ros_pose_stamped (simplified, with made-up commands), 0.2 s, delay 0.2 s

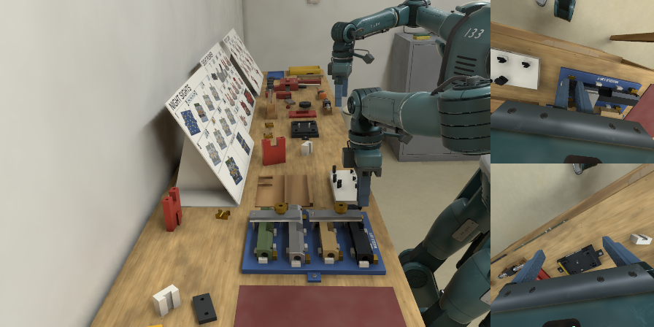R 390 -330 123, 0 0 -100, 15 99 0, 110. L 336 233 57, -1 5 -100, -14 99 5, 14. Base. Camera 388 1065 510, 22 -89 -41, -98 -21 -6
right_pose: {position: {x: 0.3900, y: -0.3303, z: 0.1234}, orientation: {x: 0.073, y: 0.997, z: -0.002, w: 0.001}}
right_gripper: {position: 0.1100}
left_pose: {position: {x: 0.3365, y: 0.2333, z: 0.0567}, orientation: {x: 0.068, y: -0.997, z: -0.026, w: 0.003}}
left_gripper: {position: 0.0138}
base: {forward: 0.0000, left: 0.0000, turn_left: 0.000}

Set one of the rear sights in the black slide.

right_pose: {position: {x: 0.3907, y: -0.3304, z: 0.1232}, orientation: {x: 0.074, y: 0.997, z: -0.002, w: 0.001}}
left_pose: {position: {x: 0.3372, y: 0.2345, z: 0.0528}, orientation: {x: 0.068, y: -0.998, z: -0.002, w: -0.001}}
left_gripper: {position: 0.0001}
base: {forward: 0.0000, left: 0.0001, turn_left: 0.000}
